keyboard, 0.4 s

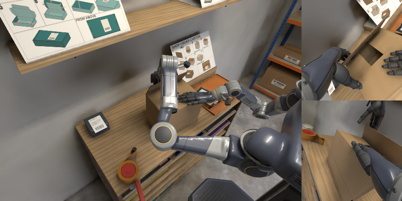R 243 747 683, -38 92 -11, -91 -35 22, 30, tips 56 104 74, 27 142 98, 5 155 100, -17 148 94, -40 126 81. L 63 618 723, 4 100 -7, 29 -8 -95, 96, tips 15 7 124, 20 -106 124, 3 -103 125, -12 -101 121, -28 -100 105. Base. Camera 932, 0 70 71, 100 0 0

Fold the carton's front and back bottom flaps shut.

R> x15 index 1 1 -1 middle 0 -3 1 ring 0 -4 3 little 0 -2 3 L> d10 f30 s18 k1 l1 x6 index 1 4 1
